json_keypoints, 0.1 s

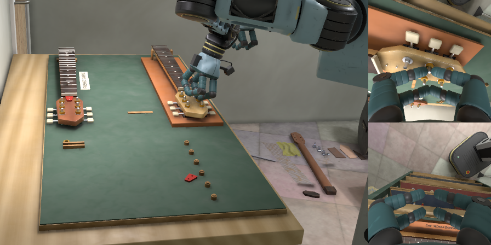R 474 -265 103, 0 0 -100, -78 63 0, 13, tips 19 -15 109, 19 15 109, -19 14 109, -19 -14 109. L 429 142 58, 20 32 -93, -85 52 0, 4, tips 19 10 109, 19 -10 109, -19 -5 108, -19 6 108. Base. Camera -195 1331 574, 44 -81 -40, -86 -50 7
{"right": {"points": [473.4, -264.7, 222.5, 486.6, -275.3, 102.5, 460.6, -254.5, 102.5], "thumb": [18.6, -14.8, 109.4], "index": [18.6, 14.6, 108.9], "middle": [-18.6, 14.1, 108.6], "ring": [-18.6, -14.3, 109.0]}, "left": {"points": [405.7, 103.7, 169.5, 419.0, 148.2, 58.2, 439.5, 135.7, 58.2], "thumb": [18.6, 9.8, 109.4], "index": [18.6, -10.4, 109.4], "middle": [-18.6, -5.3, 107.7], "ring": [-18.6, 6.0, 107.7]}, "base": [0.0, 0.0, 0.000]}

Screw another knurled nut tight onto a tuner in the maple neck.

{"right": {"points": [473.5, -265.1, 222.3, 486.6, -275.6, 102.4, 460.8, -254.9, 102.3], "thumb": [18.6, -15.1, 109.5], "index": [18.6, 14.5, 108.9], "middle": [-18.6, 13.9, 108.8], "ring": [-18.6, -14.1, 108.9]}, "left": {"points": [398.8, 109.0, 168.6, 430.0, 144.1, 57.7, 441.9, 128.0, 57.8], "thumb": [18.6, 6.3, 107.4], "index": [18.6, -5.9, 105.9], "middle": [-18.6, -2.8, 105.7], "ring": [-18.6, 3.5, 105.7]}, "base": [0.1, -0.1, 0.000]}
